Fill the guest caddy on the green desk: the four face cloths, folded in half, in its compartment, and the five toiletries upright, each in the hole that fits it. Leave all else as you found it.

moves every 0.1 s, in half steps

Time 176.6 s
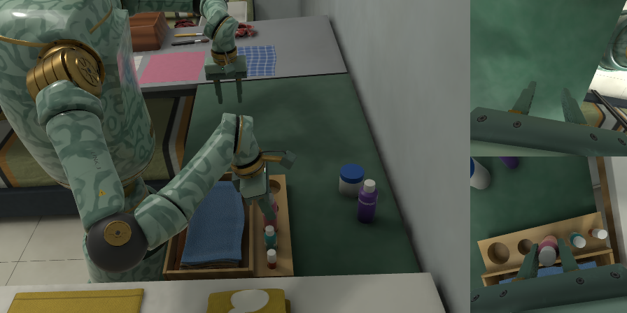C538 R505667416526597499494500400032e444619362 L486655516500600500400500507045e470605586

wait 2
R498500500
hold
R498504500
R500508500
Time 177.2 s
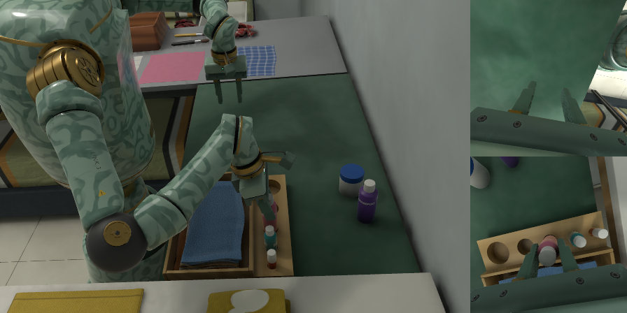C538 R505668416526597499494500400032e444619362 L486655516500600500400500507045e470605586

R500508500
R498506500
R498506500
R498506500
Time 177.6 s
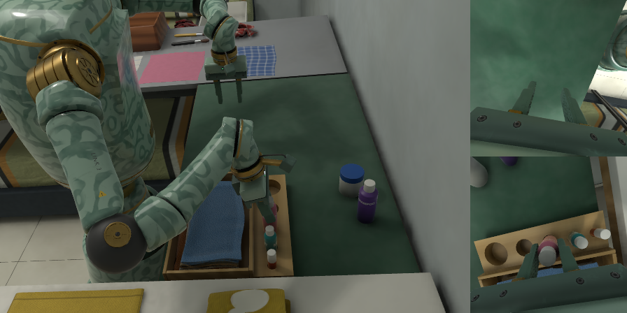C538 R505669416526597499494500400032e443620362 L486655516500600500400500507045e470605586

hold
hold
hold
R500504500
R500508500
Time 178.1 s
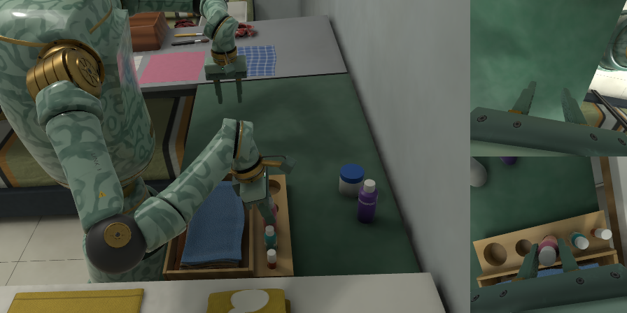C538 R505670416526597499494500400032e443621362 L486655516500600500400500507045e470605586

R498512500
R500512500
R500510500
R498508500
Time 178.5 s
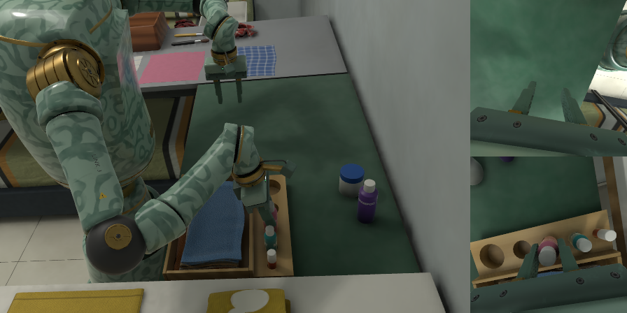C538 R505673416525597499494500400032e443622363 L486655516500600500400500507045e470605586

R498508500
R500506500
hold
hold
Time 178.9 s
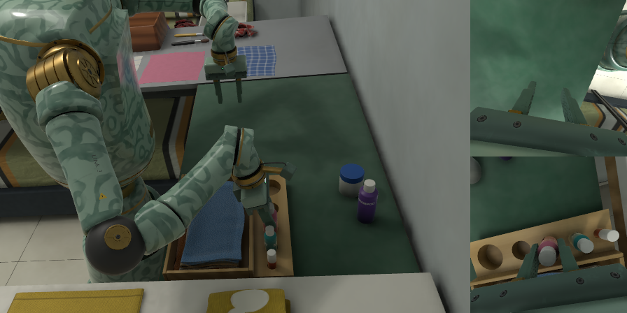C538 R505674416526597499494500400032e442622363 L486655516500600500400500507045e470605586

R500502500500500500510
hold
hold
hold
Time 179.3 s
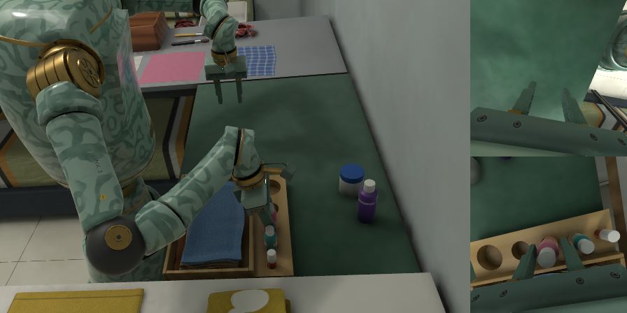C538 R505675416525597499494500400042e442622363 L486655516500600500400500507045e470605586

R498494500
R498486500
R500474500
R500464500
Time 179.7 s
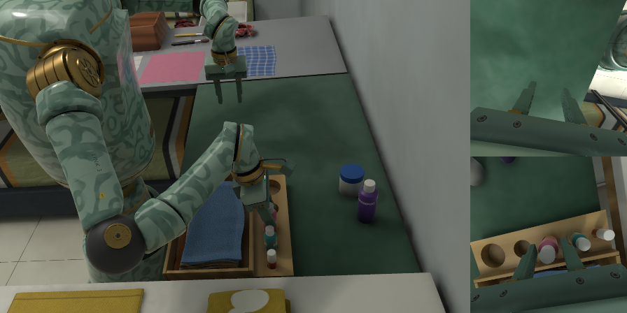C538 R505671416526597499494500400042e443621362 L486655516500600500400500507045e470605586

R498450502
R498434500
R500442500
R500470500
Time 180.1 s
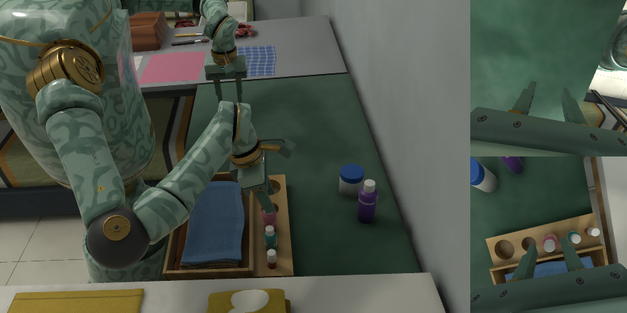C538 R505660416526597499494500400042e446616361 L486655516500600500400500507045e470605586

hold
hold
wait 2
R511498513500500500507
R526494528500500500519
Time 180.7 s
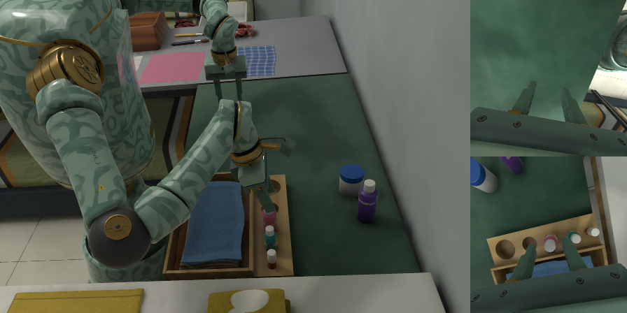C538 R506659417525597499494500400049e447616361 L486655515500600500400500507045e470605586

R544494543
R554494552500502500514
R563494557
R565496557e560526569
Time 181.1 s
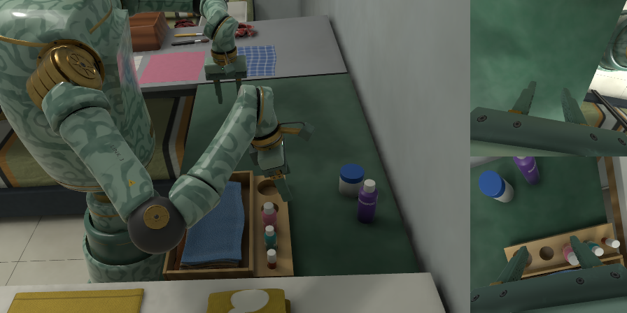C538 R517658427525597498493500400075e460622373 L486655516500600500400500507045e470605586

R565500555
R565504555
R567508555
R567512553
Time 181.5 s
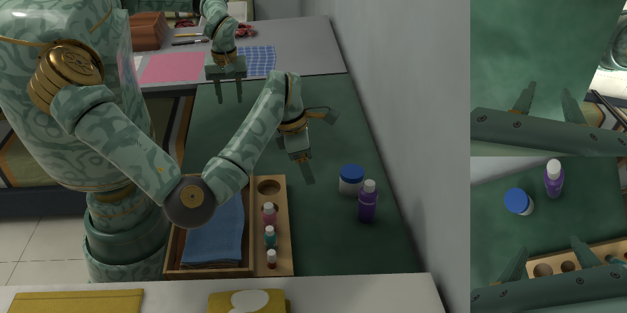C538 R531659439525597498493500400075e471625388 L486655516500600500400500507045e470605586

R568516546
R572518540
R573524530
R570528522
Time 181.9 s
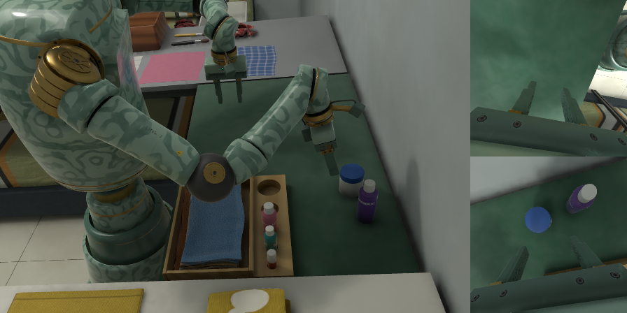C538 R546664448525597498493500400075e479625403 L486655516500600500400500507045e470605586

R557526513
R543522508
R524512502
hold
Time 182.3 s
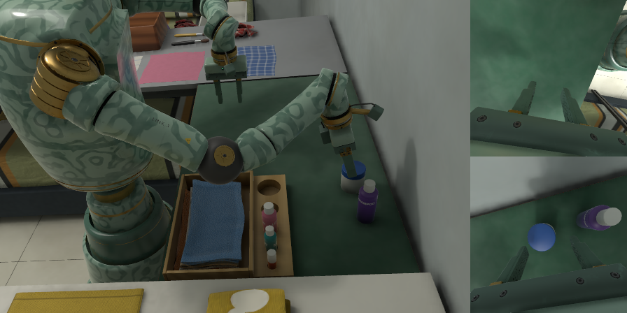C538 R556668450525597498493500400075e482623411 L486655516500600500400500507045e470605586

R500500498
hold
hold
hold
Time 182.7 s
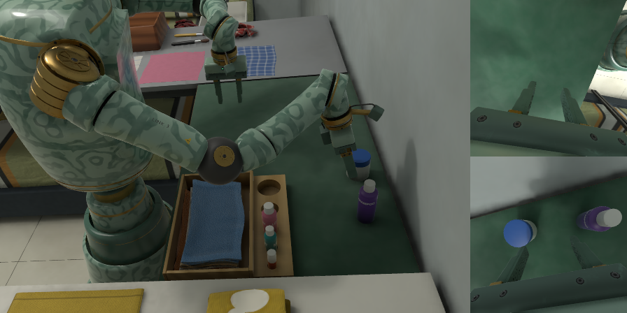C538 R556668450526597498493500400075e482623410 L486655516500600500400500507045e470605586

hold
R505500510
R512500521500500500503
R519500535
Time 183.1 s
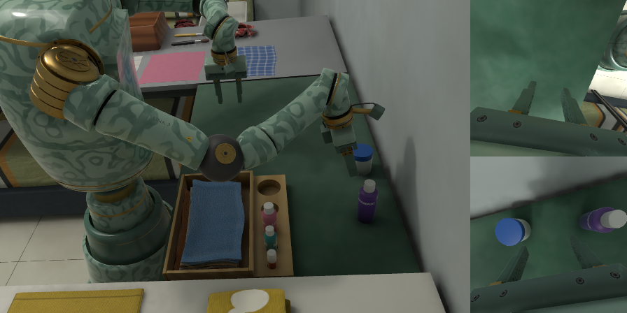C538 R557668452526597498493500400078e483622413 L486655516500600500400500506045e470605586

R524502544500498500500
R526502548
R524502546
R519500539
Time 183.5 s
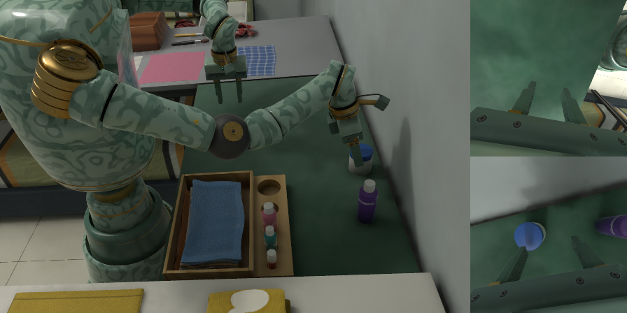C538 R562669462525597499494500400078e487618424 L486655516500600500400500507045e470605586

R514500527
R507500513
R502498506
hold
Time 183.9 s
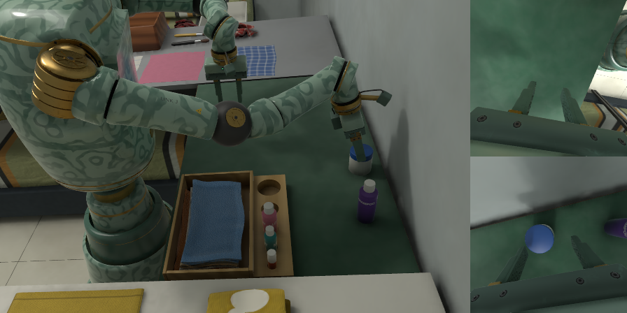C538 R565669465525597498494500400078e488615430 L486655516500600500400500507045e470605586

hold
hold
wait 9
R504500506
R509502511
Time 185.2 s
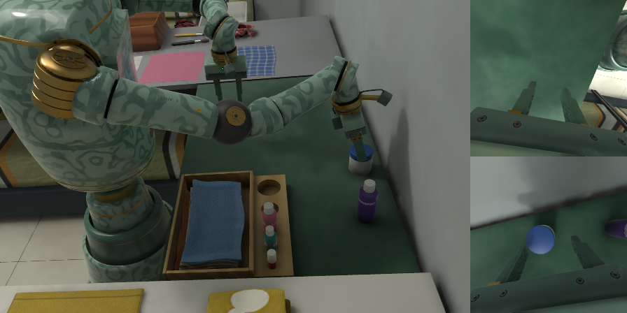C538 R565670466525597499494500400078e488615430 L486655516500600500400500507045e470605586

R515504517
R518508519
R513510515500500498500
R507512507
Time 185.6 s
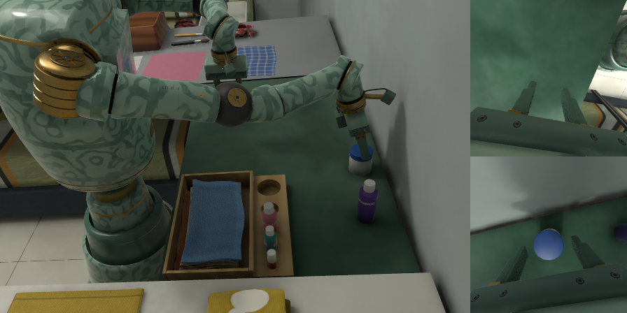C538 R568672469526597498494500400078e489610438 L486655516500600500400500507045e470605586

R502518502
R502522500
R500526500
R500528502
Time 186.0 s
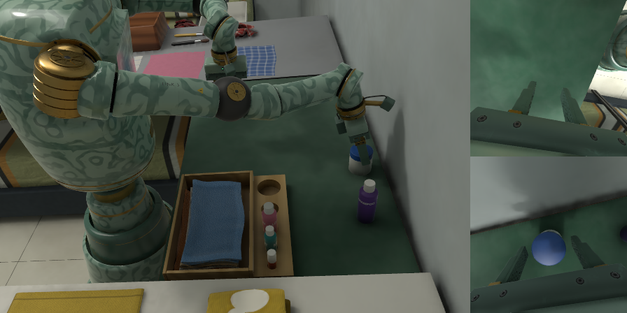C538 R569677469526597498494500400078e489609442 L486655516500600500400500507045e470605586

R498526500
R498518500e496490522
R498510498e497496510
Re498498502
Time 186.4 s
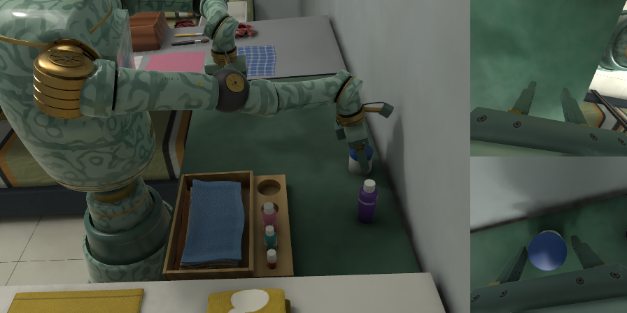C538 R568680469526596498494500400078e488607447 L486655516500600500400500507045e470605586

hold
hold
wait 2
R498498500500500500496
hold
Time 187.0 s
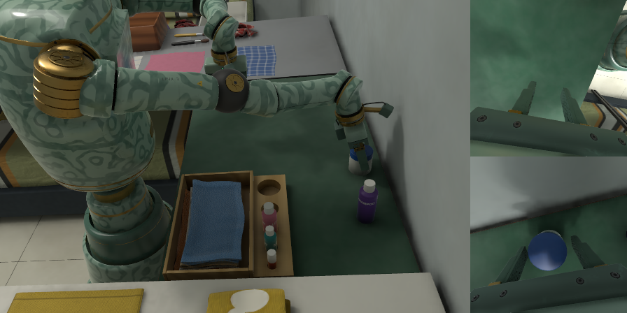C538 R568680469526596498494500400074e488607447 L486655516500600500400500507045e470605586

R500500500500500500496
hold
R500498500500500500496
R498498500
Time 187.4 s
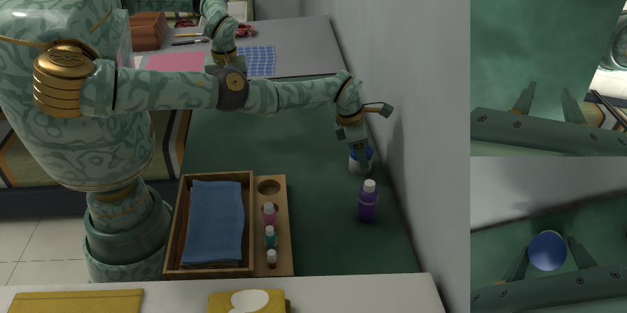C538 R569681469526596498494500400066e488606448 L486655516500600500400500507045e470605586

R498498500500500500496
hold
R500498500500500500496
hold
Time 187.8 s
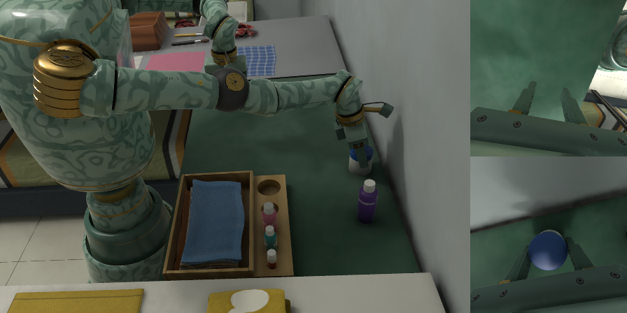C538 R568680469526596498494500400058e488606448 L486655516500600500400500507045e470605586

R498498500500500500496
R498500500
hold
hold
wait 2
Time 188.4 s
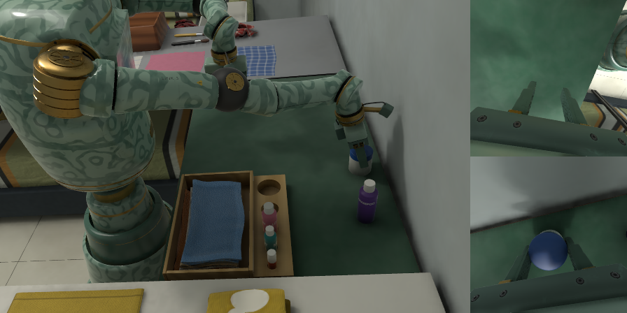C538 R568680469526596498494500400057e488607447 L486655516500600500400500507045e470605586

R500488500e501508486
R498474500
R490462497
R477462494
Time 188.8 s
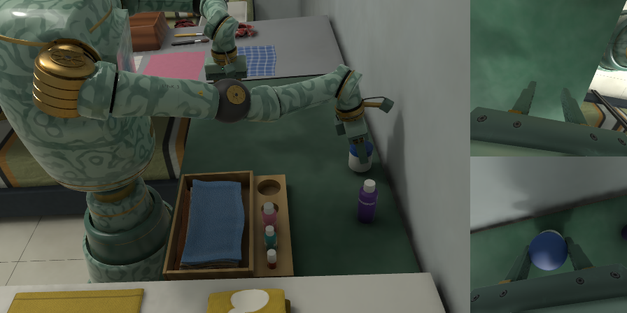C538 R568676469526596498494500400057e488611440 L486655516500600500400500507045e469605586

R465466487
R452472482
R444480477
R442486475500500502500
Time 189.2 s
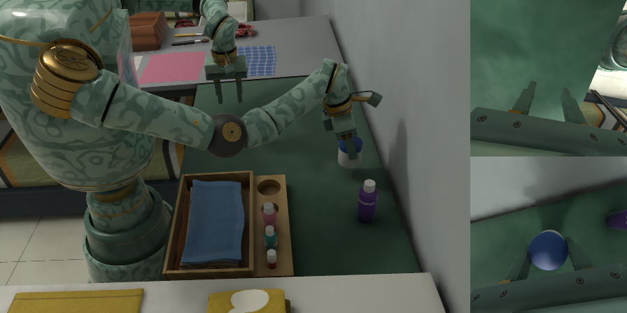C538 R560670466527596498494500400057e484622426 L486655516500600500400500507045e469605586

R444490477e477532446
R448492478
R448494478
R446494476
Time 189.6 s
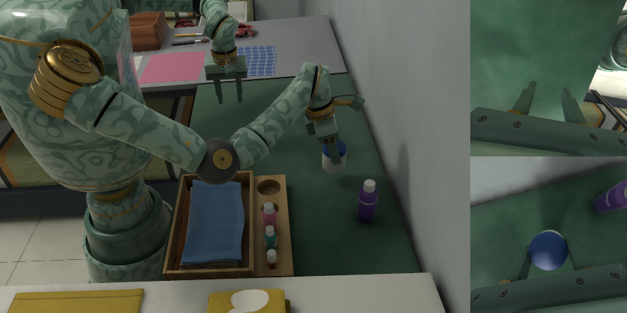C538 R548668461526596499494500400057e479629415 L486655516500600500400500507045e469605586

R444494477
R446496478
R446498480
R444498483
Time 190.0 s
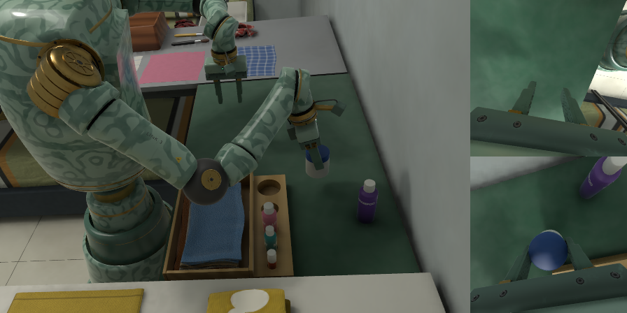C538 R536667456526596499494500400057e473633406 L486655516500600500400500507045e469605586

R445498485
R443500487
R441500487
R441502489
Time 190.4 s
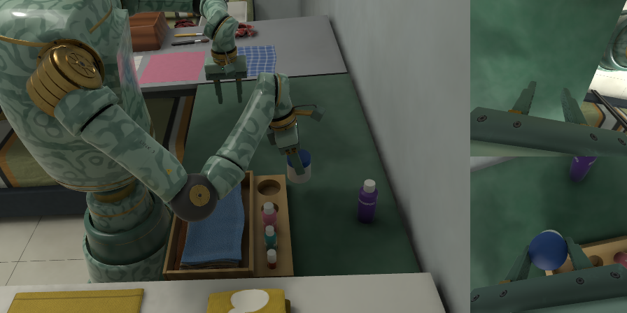C538 R524667453526596499494500400057e468636399 L486655516500600500400500507045e469605586

R441504491
R441506491
R445506493
R449510494
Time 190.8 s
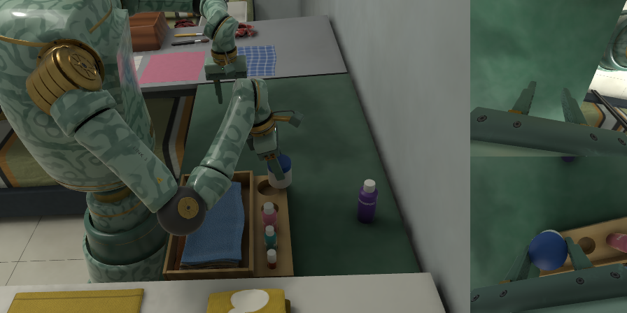C538 R512668451526596499494500400057e462637392 L486655516500600500400500507045e469605586

R462516497
R476520498
R488512499
hold
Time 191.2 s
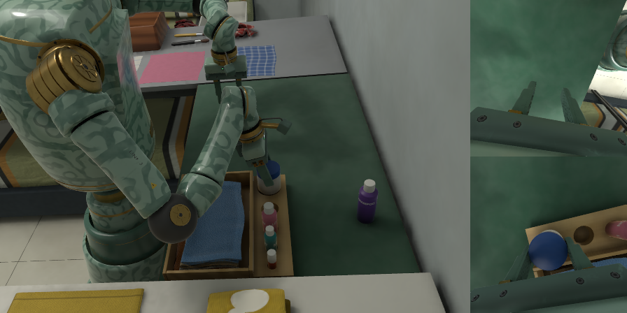C538 R507672450526597499494500400057e459639390 L486655516500600500400500507045e469605586

hold
hold
R498500502
R498502502
hold
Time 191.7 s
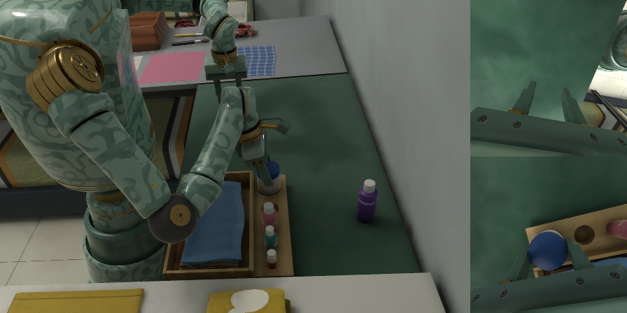C538 R506672450526597499494500400057e459639390 L486655516500600500400500507045e470605586

R500504500
R500506500
R498506500e492508505
R498504500
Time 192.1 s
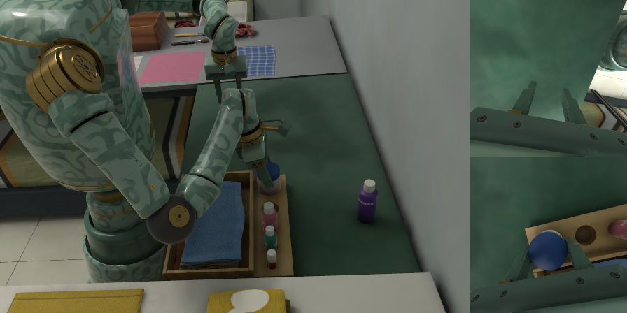C538 R506673451526597499494500400057e458640391 L486655516500600500400500507045e469605586

R498504498
R500502498
hold
hold
hold
